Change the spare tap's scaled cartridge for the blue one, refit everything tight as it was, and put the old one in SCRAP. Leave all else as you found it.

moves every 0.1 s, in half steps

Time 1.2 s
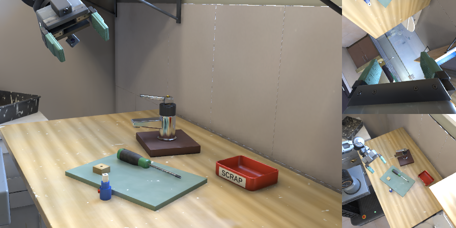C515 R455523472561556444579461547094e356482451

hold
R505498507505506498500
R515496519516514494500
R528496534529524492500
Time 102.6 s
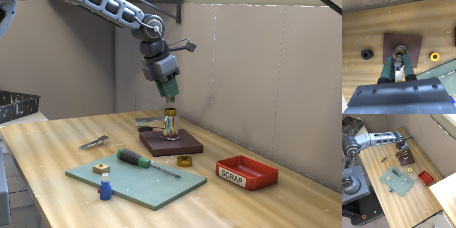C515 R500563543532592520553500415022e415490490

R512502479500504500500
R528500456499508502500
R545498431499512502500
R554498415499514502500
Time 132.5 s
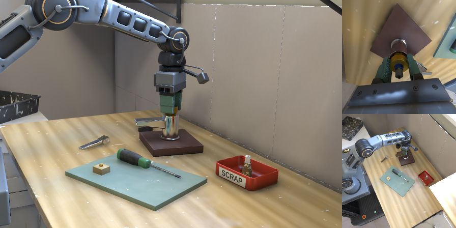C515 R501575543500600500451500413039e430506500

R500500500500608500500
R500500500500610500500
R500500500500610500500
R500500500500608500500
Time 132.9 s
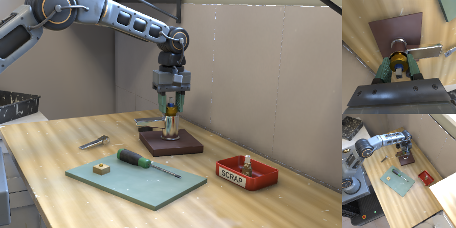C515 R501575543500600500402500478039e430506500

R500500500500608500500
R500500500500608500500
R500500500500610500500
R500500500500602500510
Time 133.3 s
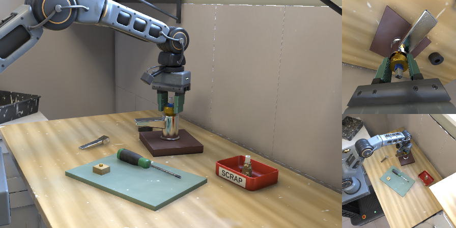C515 R501575543500600500418500557039e430506500

R500500500500562500500
R500500500500522500500
hold
hold
hold
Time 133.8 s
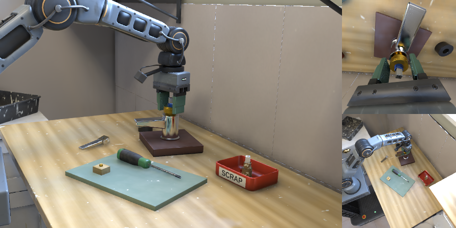C515 R501575543500600500430500571049e430506500

R500500500500452500500
R500500500500406500500
R500500500500392500500
R500500500500392500500
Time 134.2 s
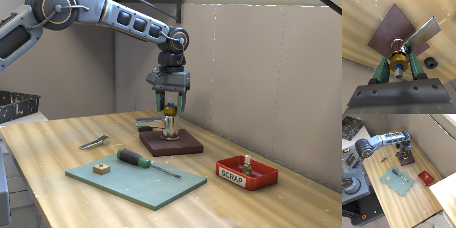C515 R501575543500600500403500523049e430506500

R500500500500392500500
R500498500500392500500
R500498500500392500500
R501500498500390500500
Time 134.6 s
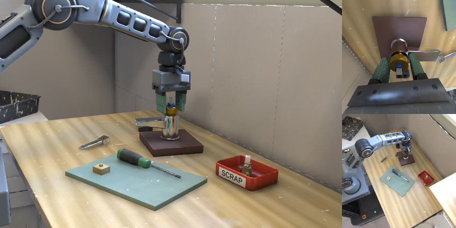C515 R500575543500600500417500444049e430506500

R501500498500392500500
R500500500500392500500
R500500500500392500500
R500500500500390500500
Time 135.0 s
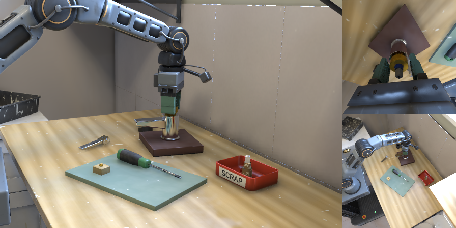C515 R501575543500600500486500401049e430506500

R500500500500390500500
R500500500500392500500
R500500500500392500500
R500500500500392500500
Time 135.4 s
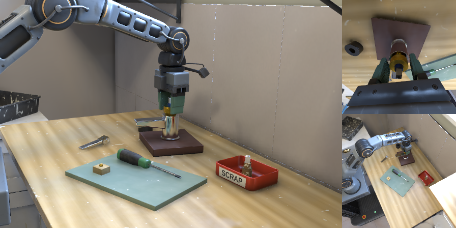C515 R501575543500600500564500423049e430506500

R500500500500392500500
R500500500500390500500
R500500500501390498500
R500500500501392498500
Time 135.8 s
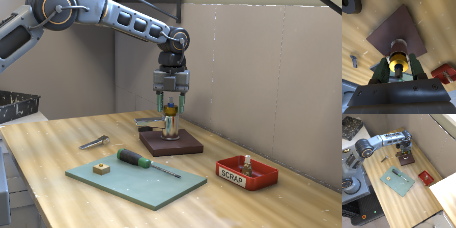C515 R501575543500600500599500486049e430506500

R500500500498392499500
R500500500498392499500
R500500500500392500500
R498498499500390500500
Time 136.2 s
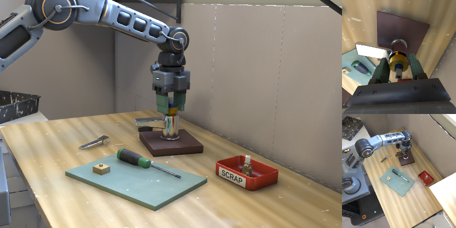C515 R501575543500600500570500571049e430506500

R500500500500390500500
R500500500500392500500
R500500500500392500500
R500500500500400500500
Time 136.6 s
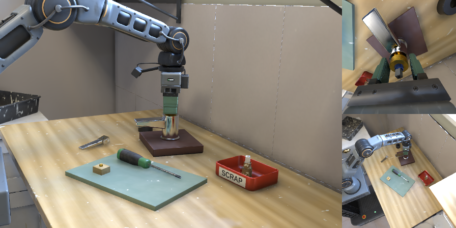C515 R500575543500600500494500600049e430506500

R500500500500438500500
R500500500500478500500
hold
R500500500500500500483
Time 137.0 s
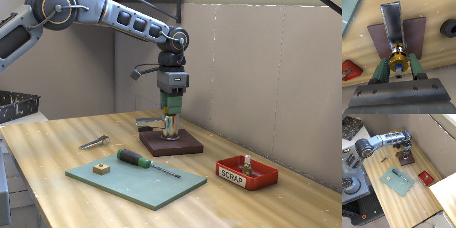C515 R500575543500600500467500594049e430506500

hold
hold
hold
hold
hold
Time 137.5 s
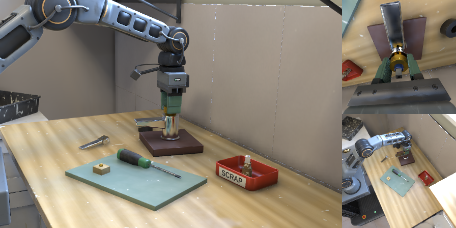C515 R500575543500600500467500594039e430506500

hold
hold
hold
R500500500500500500490
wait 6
R500500500500546500500
R500500500500594500500
R500500500500608500500
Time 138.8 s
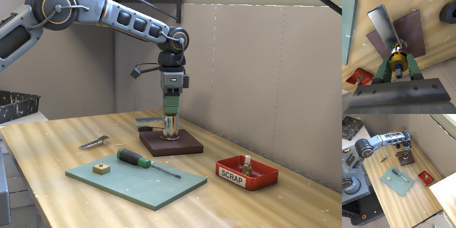C515 R500575543500600500491500600039e430506500

R500500500500608500500
R500500500500608500500
R500500500500610500500
R500498500500610500500
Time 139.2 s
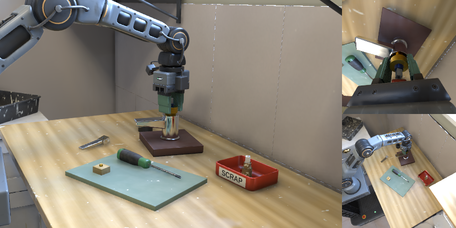C515 R500575543500600500575500567039e430506500

R500498500500608500500
R500498500500608500500
R500498500500610500500
R500498500500610500500
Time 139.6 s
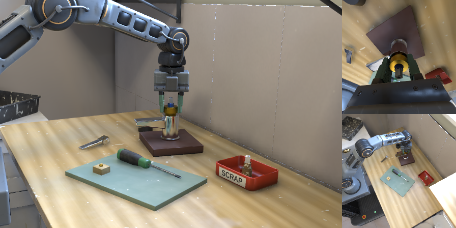C515 R501575543500600500600500500039e430506500

R500498500500608500500
R500498500500608500500
R500498500500610500500
R500498500500610500500
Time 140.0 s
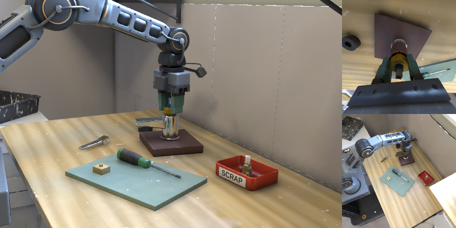C515 R501575543500600500567500426039e430506500

R500498500500608500500
R500498500500608500500
R500498500500608500500
R500498500500608500500
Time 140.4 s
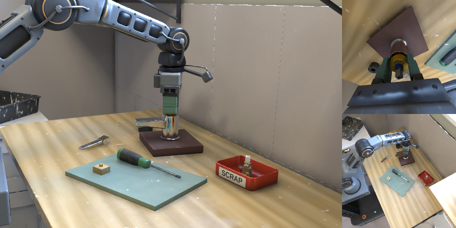C515 R501575543500600500480500402039e430506500

R500498500500610500500
R500498500500610500500
R500498500500610500500
R500500500500468500500
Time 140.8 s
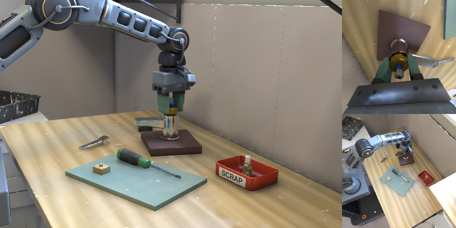C515 R501575543500600500421500438039e430506500

hold
hold
hold
hold
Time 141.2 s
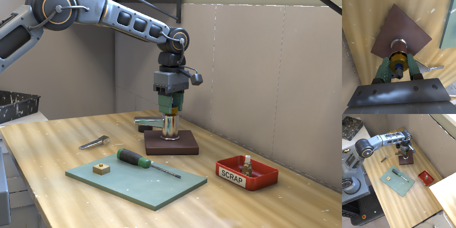C515 R501575543500600500437500422039e430506500

R500504500500512500500
R499508497500524500500
R499508497500532500500
R499508497500532500500
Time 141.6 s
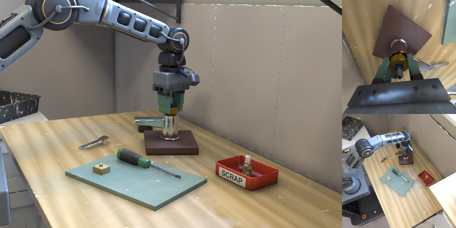C515 R501575543500600500427500432038e430506500

R499508497500522500500
R498508499500514500500
R498508499500510500500
R498508499500508500500
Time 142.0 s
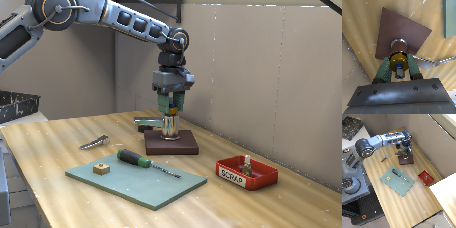C515 R501575543500600500420500441038e430506500

R499508497500508500500
R499508497500510500500
R499508497500514500500
R499508497500518500500
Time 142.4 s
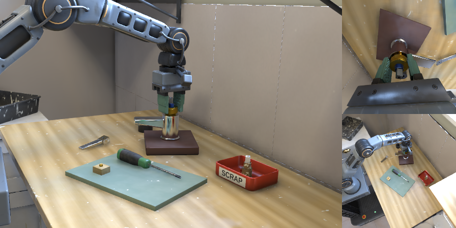C515 R501575543500600500416500446038e430506500

R499508497500520500500
R499508497500524500500
R500500500500498500500
hold
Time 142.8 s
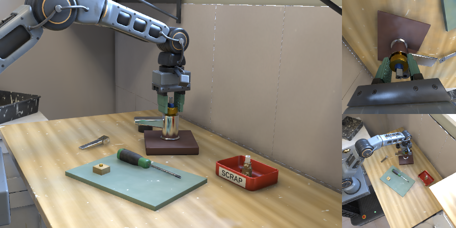C515 R501575543500600500413500451039e430506500

hold
hold
hold
R501500498500504500512
R501500498500508500500
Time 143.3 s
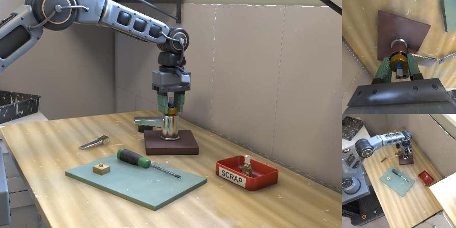C515 R501575543500600500413500451039e430506500

R499500497500508500500
hold
hold
hold
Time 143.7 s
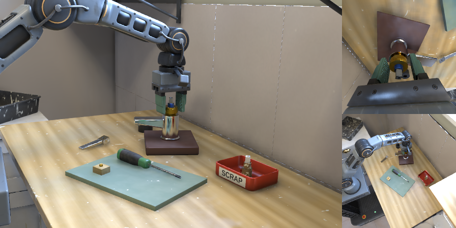C515 R500575543500600500411500454051e430506500

hold
hold
R500478500
R499454502500498500513
